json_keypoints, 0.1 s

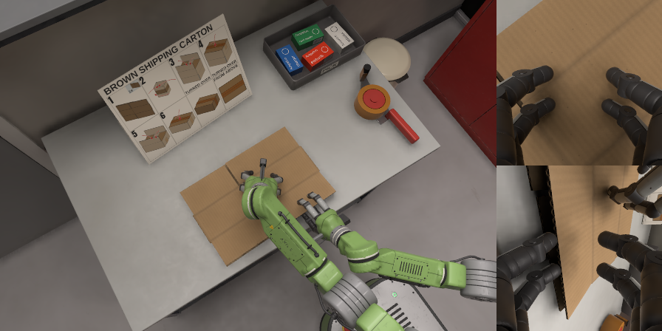R 592 143 898, 78 1 -63, 63 0 78, 39, tips 18 -29 147, 18 26 147, -18 26 147, -18 -29 147. L 738 216 888, 39 -32 -86, -63 -78 0, 50, tips 18 33 147, 18 -33 147, -18 -33 146, -18 33 146. Base. Camera 461 461 2076, 27 -19 -94, -53 -85 2
{"right": {"points": [499.0, 142.0, 973.8, 573.8, 142.8, 875.4, 611.0, 143.0, 921.6], "thumb": [18.4, -29.0, 147.2], "index": [18.4, 26.2, 146.9], "middle": [-18.4, 26.3, 146.9], "ring": [-18.4, -28.7, 147.2]}, "left": {"points": [691.1, 253.4, 991.4, 716.3, 188.1, 887.7, 760.4, 242.9, 887.8], "thumb": [18.4, 33.3, 146.8], "index": [18.4, -33.1, 146.6], "middle": [-18.4, -33.3, 146.4], "ring": [-18.4, 32.6, 146.3]}, "base": [0.0, 0.0, 0.000]}

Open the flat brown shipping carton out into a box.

{"right": {"points": [486.3, 142.2, 968.8, 583.8, 143.6, 895.4, 603.5, 143.8, 934.9], "thumb": [18.4, -24.9, 146.2], "index": [18.4, 26.2, 147.0], "middle": [-18.4, 26.3, 147.0], "ring": [-18.4, -24.2, 146.2]}, "left": {"points": [689.9, 254.2, 985.1, 714.3, 188.7, 881.4, 758.8, 242.9, 881.4], "thumb": [18.4, 33.2, 146.8], "index": [18.4, -32.7, 146.9], "middle": [-18.4, -32.7, 146.9], "ring": [-18.4, 33.2, 146.9]}}
